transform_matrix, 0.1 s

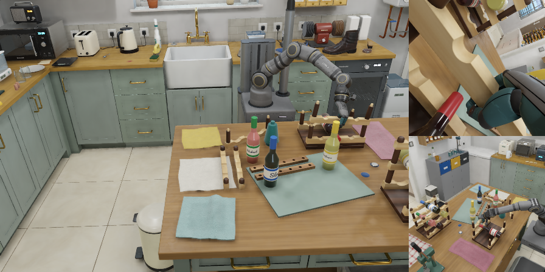R 518 292 121, 0 -25 -97, 100 -1 0, 0, tips 13 38 101, 18 44 104, 5 41 102. Base. Camera 1899 -311 908, -86 -2 -51, 0 100 -4
matrix: 0.011 1.000 0.001 0.518 0.967 -0.011 -0.254 0.292 -0.254 0.004 -0.967 0.121; gripper: 0.000; thumb: 0.013 0.038 0.101; index: 0.018 0.044 0.104; middle: 0.005 0.041 0.102
base: 0.000 0.000 0.000

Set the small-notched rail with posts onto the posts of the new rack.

matrix: 0.010 1.000 0.001 0.516 0.967 -0.009 -0.255 0.292 -0.255 0.004 -0.967 0.119; thumb: 0.013 0.047 0.098; index: 0.017 0.035 0.101; middle: 0.005 0.038 0.101
